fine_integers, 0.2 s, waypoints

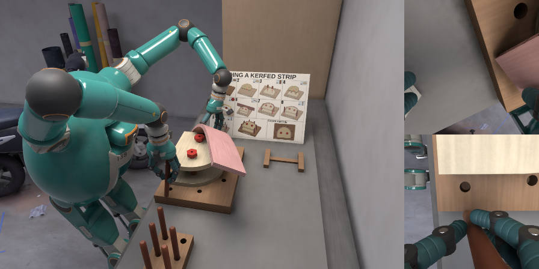R 351 -119 135, 0 7 -100, 100 4 0, 5, tips 0 -12 145, 12 7 146, -12 13 147. L 402 251 92, -24 -17 -96, -39 -89 25, 106, tips 0 60 146, 12 -63 147, -12 -63 147. Base. Camera 675 -774 739, -24 81 -53, 97 25 -6
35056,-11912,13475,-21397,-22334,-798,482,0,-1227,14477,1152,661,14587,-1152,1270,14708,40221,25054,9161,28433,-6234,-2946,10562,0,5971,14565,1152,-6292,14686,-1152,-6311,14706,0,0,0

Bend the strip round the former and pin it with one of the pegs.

34556,-11130,13421,-22433,-21203,-795,0,0,-743,14308,1151,672,14569,-1152,461,14407,38482,24122,8829,28626,-3864,-3462,11774,0,7138,14354,1152,-6251,14675,-1151,-6318,14698,4,-12,-3
